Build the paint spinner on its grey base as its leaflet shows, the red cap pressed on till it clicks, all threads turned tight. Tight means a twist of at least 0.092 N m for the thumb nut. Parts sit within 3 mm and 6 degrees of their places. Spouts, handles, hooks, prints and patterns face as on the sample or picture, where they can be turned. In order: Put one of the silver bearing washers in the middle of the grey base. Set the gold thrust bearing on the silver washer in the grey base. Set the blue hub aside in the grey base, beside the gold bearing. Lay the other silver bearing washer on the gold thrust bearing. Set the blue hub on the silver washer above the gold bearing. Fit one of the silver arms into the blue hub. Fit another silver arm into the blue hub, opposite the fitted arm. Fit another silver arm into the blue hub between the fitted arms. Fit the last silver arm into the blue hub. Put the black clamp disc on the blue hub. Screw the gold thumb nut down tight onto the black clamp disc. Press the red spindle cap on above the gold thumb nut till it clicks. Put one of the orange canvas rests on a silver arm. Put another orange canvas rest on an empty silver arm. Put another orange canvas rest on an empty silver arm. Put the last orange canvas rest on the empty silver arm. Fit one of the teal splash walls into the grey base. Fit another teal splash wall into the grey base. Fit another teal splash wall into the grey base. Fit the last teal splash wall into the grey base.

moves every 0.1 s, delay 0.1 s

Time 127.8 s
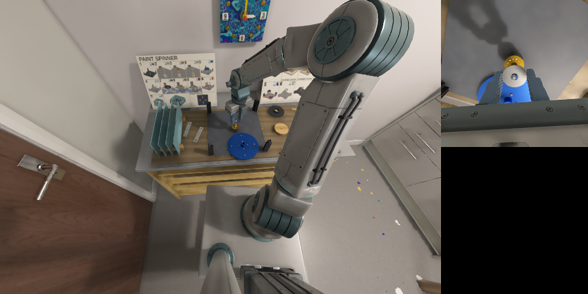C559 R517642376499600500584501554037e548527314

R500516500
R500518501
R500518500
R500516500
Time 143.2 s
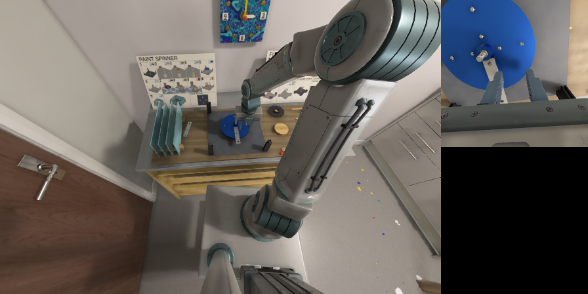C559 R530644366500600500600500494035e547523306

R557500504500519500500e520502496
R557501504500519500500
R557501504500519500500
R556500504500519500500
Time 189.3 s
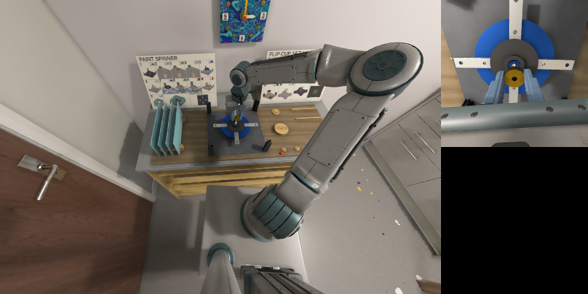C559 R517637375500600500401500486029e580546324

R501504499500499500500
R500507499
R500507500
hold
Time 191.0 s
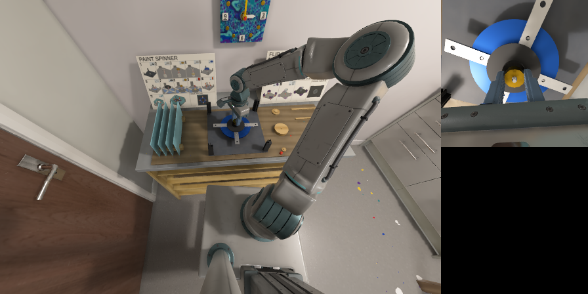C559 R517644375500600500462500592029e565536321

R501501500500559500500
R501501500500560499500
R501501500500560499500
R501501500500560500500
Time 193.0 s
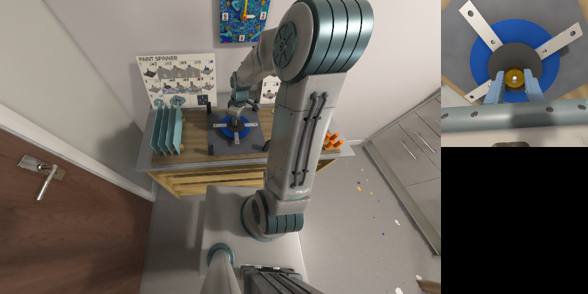C559 R517644376500600500444500417029e531525312

R499501500499556500500e482502499
R499501500499536500500
R499501500499515500500
hold
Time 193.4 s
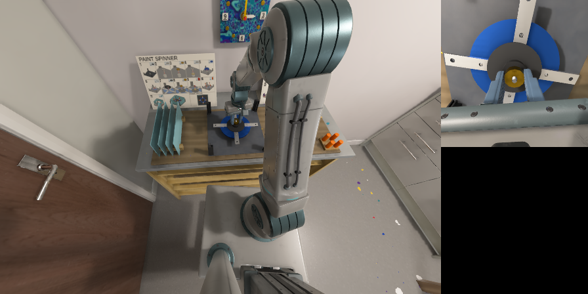C559 R517643376500600500403500475029e525525310

hold
R499501500499500500512
hold
hold
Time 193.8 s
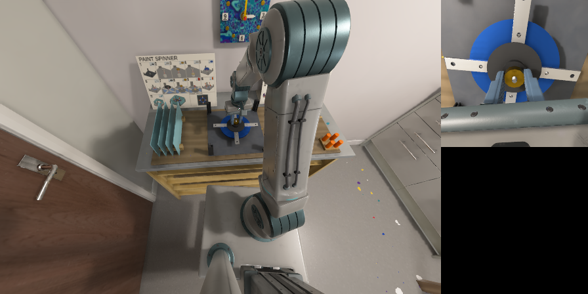C559 R517644376500600500403500478037e524526310

R501500500
R501500500500496500500
R501500500500477500500e498500500
R501500500500455501500
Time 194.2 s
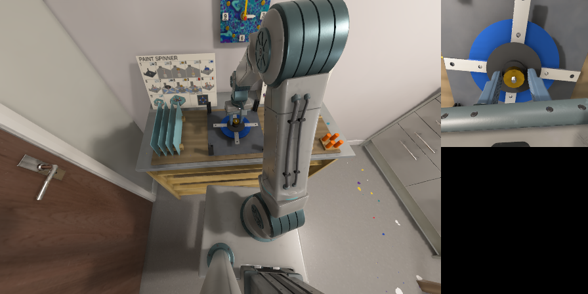C559 R517644376500600500403500476041e524526311

R501500500500442501500
R501500500500440501500
R500500500500440500500
R499500500500440500500
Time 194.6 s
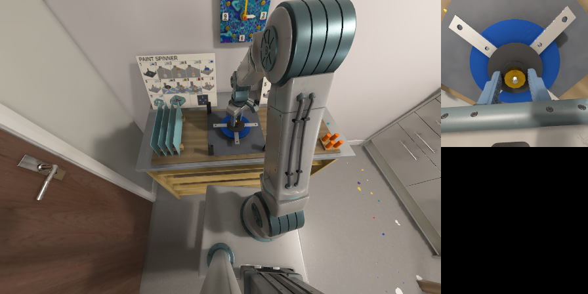C559 R517644375500600499441500419041e527526311

R500500500500440500500
R501500500500440501500
R500500500500439501500
R500500500500439501500
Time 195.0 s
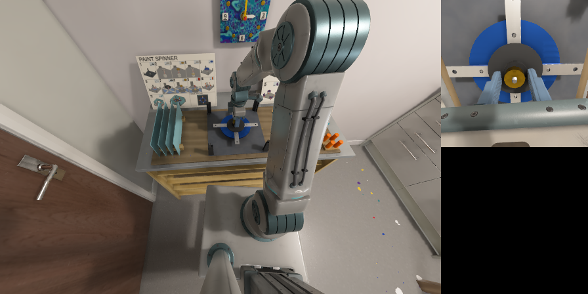C559 R517644375500600500519499402041e532526312

R500500500500440500500
R500499500500440500500e516502503
R500499500500440500500
R501500500500440501500
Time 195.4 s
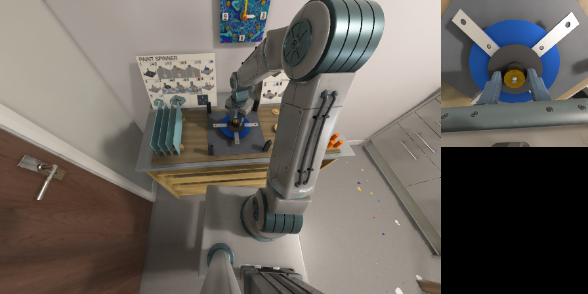C559 R517644375500600500586499449041e537526313

R500500500500440501500
R500500500500440500500
R500500500500440500500
R500500500500440500500
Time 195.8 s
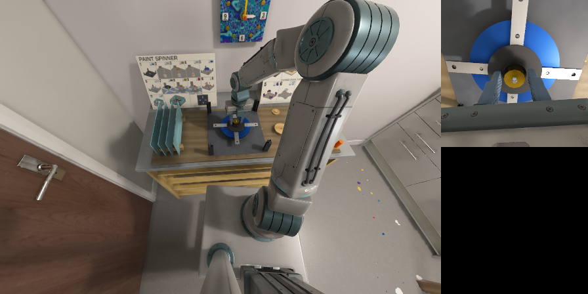C559 R517644376500600500596500529041e543527314

R500500500500440500500e520505505
R500499500500440500500
R500500500500440500500
R500500500500439501500
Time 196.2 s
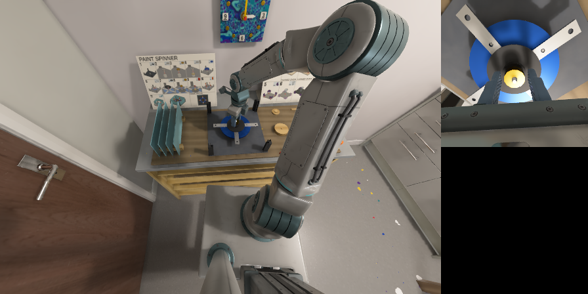C559 R517644375500600500543500590041e550529316

R500500500500439500500
R501500500500444500500
R500500500500463500500
hold
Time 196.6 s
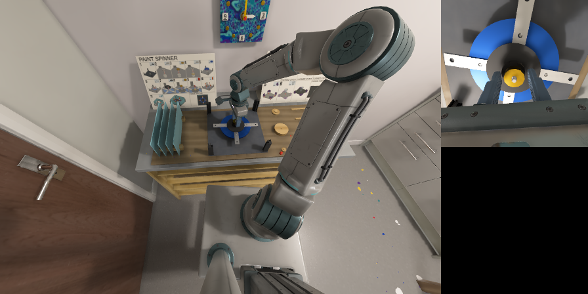C559 R517644376500600500464500593041e558532318

hold
hold
R500500500500500500485
hold
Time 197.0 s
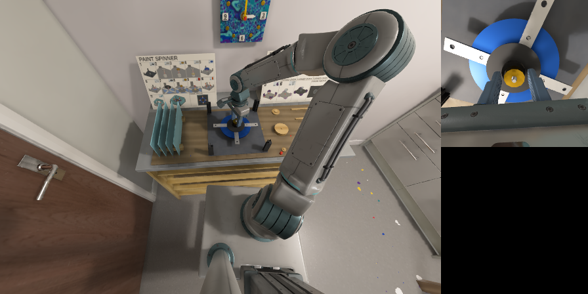C559 R517644375500600500451500587041e559533319

hold
hold
R500500500500513500500
R499500499500535500494
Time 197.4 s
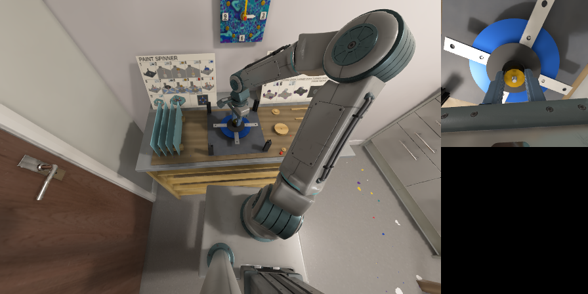C559 R517644375500600500452501588031e559533319

R499500499500552500500
R499500499500559500500
R499500499500560500500e482494495
R498500499500560500500
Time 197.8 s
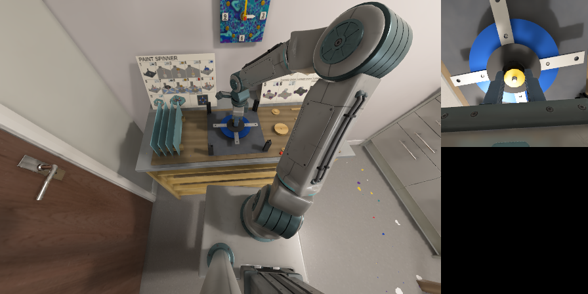C559 R517644375500600500520500598031e553530317

R498500500500560500500
R498500500500560500500
R498500500500560500500
R498500500500560500500
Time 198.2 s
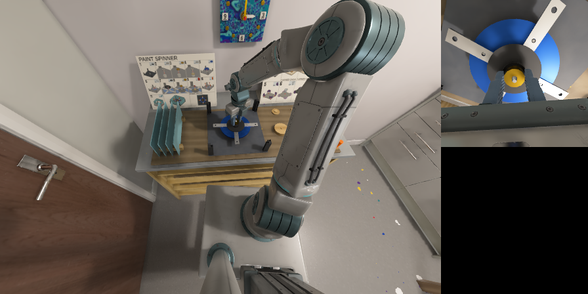C559 R517644375500600500586500552031e546528315

R498500500500560500500
R499500500500561500500
R499500500500561500500
R499500500499560500500
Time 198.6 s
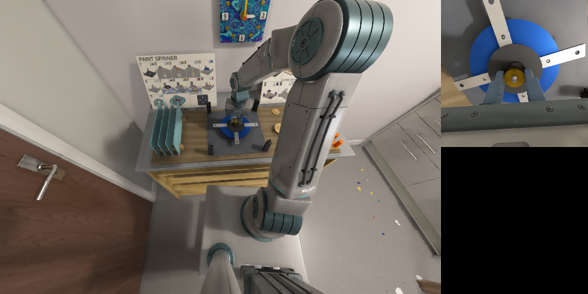C559 R517644375500600500596500471031e539526313

R499500500499560500500e489499499
R500500500499560499500
R500500500500560499500
R500500500500560499500
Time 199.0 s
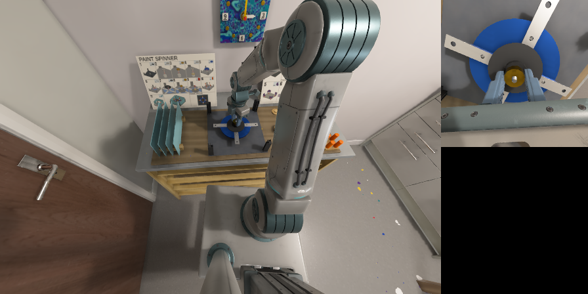C559 R517644375500600500543500410031e534526312

R500500500499561499500
R500500499499561500500
R500500499499560500500
R500500499499560500500
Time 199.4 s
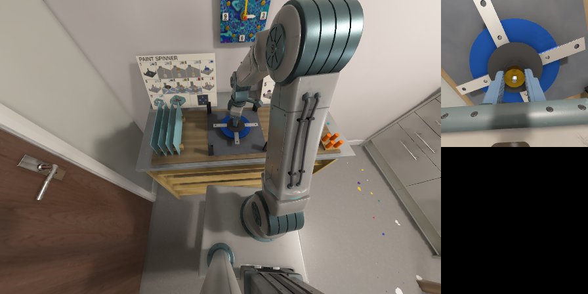C559 R517644375500600500462500407031e528525311

R500500499499560499500
R500500499499560499500
R500500499499548500500
R499500499500526500500
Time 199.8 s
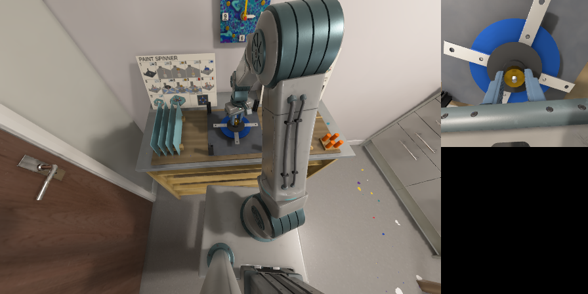C559 R517644376500600500407500464031e523526310

hold
hold
hold
R499500499499499500510
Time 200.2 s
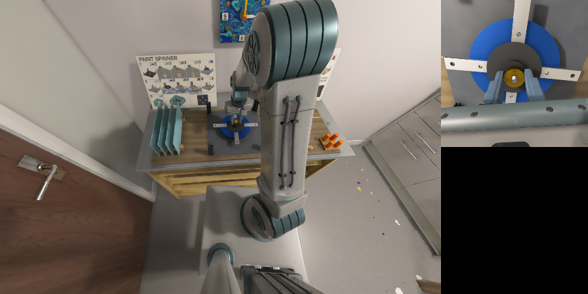C559 R517644376500600500403500478031e521526310

hold
hold
hold
R501500500500488500500
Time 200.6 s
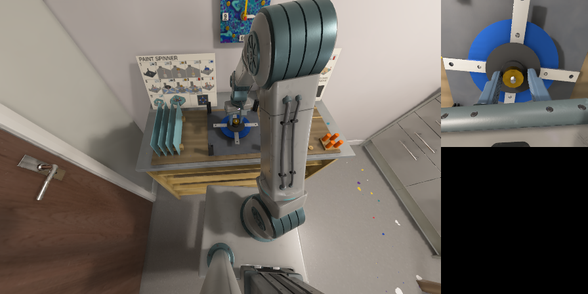C559 R517644375500600499403500477041e521526310

R501500500500466500500
R501500500500448501500
R501500500500440501500
R500500500501440501500
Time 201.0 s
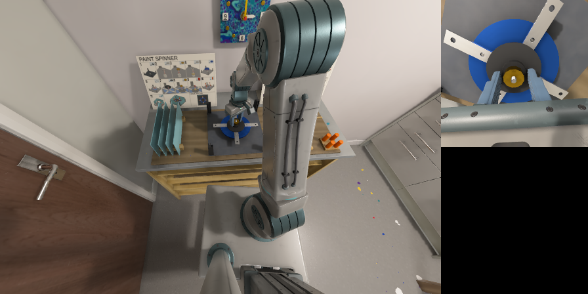C559 R517644375500600499425500434041e523526311

R500500500501440501500
R500500500500440500500
R500500500500439500500
R500500500500439500500
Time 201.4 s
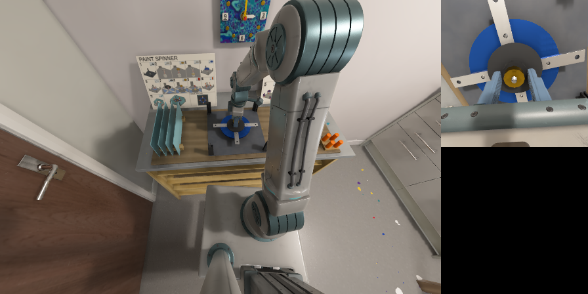C559 R517644375500600500499500400041e528526311

R500500500500440501500
R500500500500440500500
R500500500500440500500
R500500500500440500500
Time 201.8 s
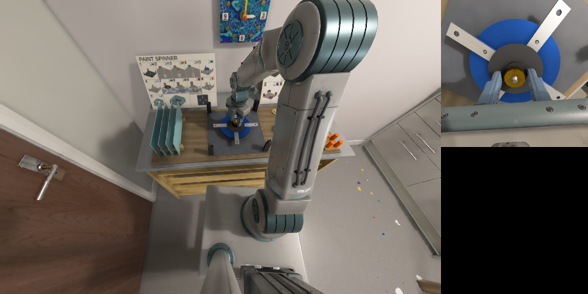C559 R517644375500600500573500432041e533526312

R500500500499440501500
R500500500500440500500
R500499500500440500500
R500499499500440500500
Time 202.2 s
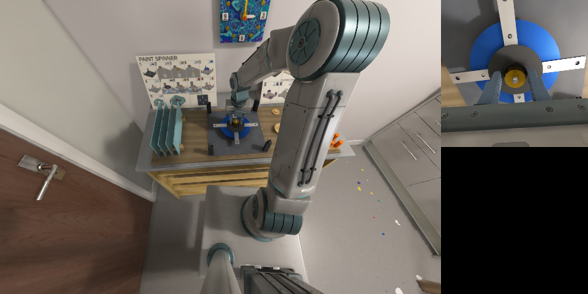C559 R517644375500600500600500508041e538526314

R501500500500440501500e519504504
R501500500500440501500
R501500500500440500500
R499499500500439500500
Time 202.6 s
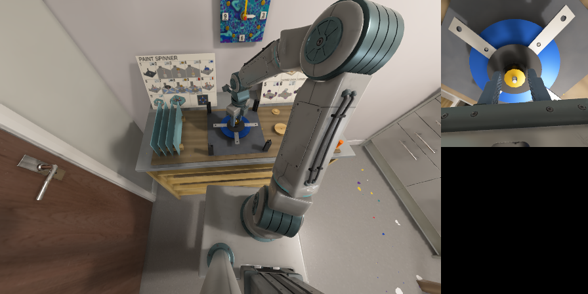C559 R517644375500600500561501579041e545527315

R499500500500440500500
R500500500500440500500
R501500500500440500500e522508506
R500500500500440500500
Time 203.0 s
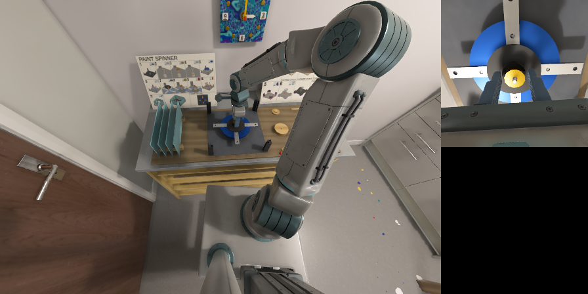C559 R517644375500600500483500598041e551529317

R501500500500440500500
R500500500500452500500
R500500500500474500500
hold
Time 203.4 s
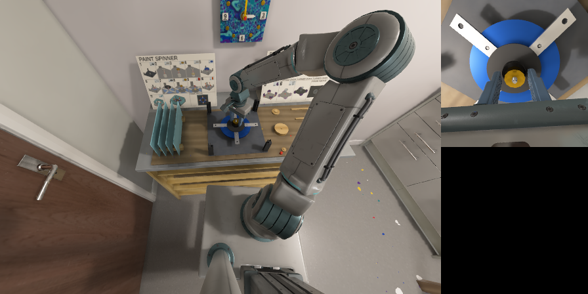C559 R517644375501600500421501562041e560533319

hold
hold
hold
R500500500500500500485
hold
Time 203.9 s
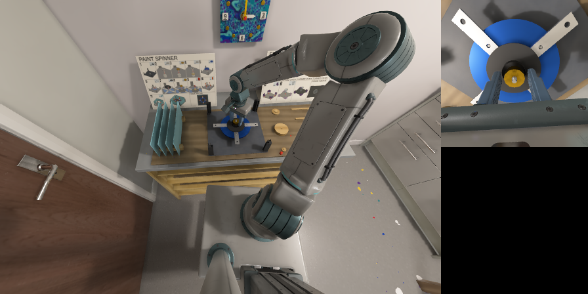C559 R517644375501600500420501560041e561533319

hold
hold
R500500500500504500500
R500500499500523500500
R500500499500545500500
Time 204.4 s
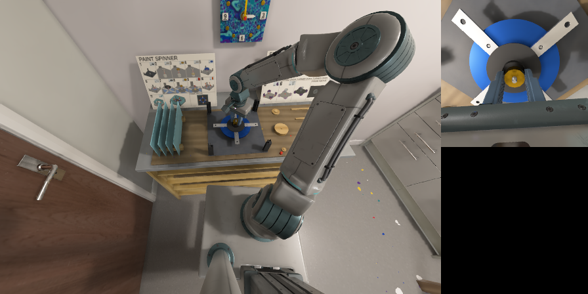C559 R517644375501600500421501561030e560533319

R500500499500557500500
R500500499500560500500
R500500499500560500500
R500500499500561500500
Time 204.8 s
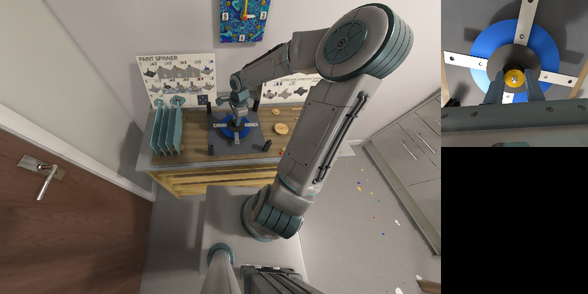C559 R517644375500600500478500598030e553530317

R500501499500561500500
R500501499500560500500
R500501499500560500500
R500501499500560500500
